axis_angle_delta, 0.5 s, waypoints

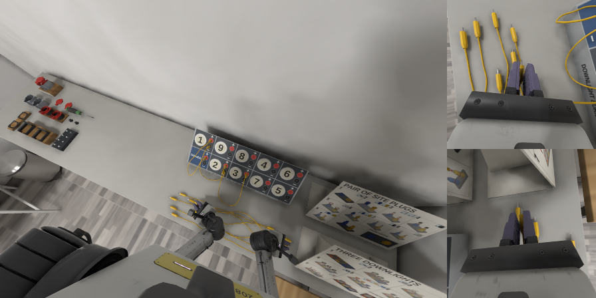R 162 -305 75, 7 -78 -62, -100 -3 -8, 11. L 183 151 60, 33 74 -59, 94 -34 9, 11. Base. Head 20 69. Camera 212 19 913, 34 12 -93, 34 -94 0

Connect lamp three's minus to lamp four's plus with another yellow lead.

right position: 11.2 4.6 10.9; rotation: 0.87 -0.38 0.32 33.1; gripper: 0.0
left position: 4.7 -6.7 7.1; rotation: -0.97 -0.23 -0.06 34.4; gripper: 0.0
base: 0.0 0.0 0.0
head: 0.2 0.0
